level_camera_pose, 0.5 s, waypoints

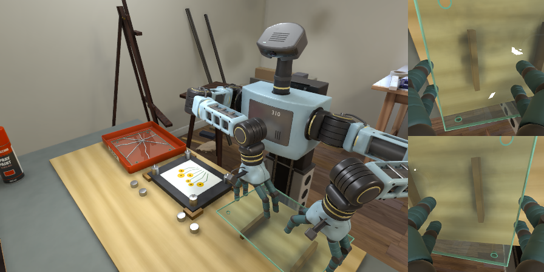R 141 512 546, 12 98 -16, -58 20 79, 101, tips 18 -57 131, 19 60 130, -19 61 131, -19 -57 131. L 250 512 403, -13 98 16, -59 -20 78, 101, tips 19 57 131, 19 -60 130, -19 -60 130, -19 57 131. Base. Camera 613, -1 47 88, 100 2 0
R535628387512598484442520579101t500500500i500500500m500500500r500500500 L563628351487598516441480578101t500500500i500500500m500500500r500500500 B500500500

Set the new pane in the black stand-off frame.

R536622386511598484442519579085i500484503m500483503 L562622351488598516442480579086i500516503m500517503
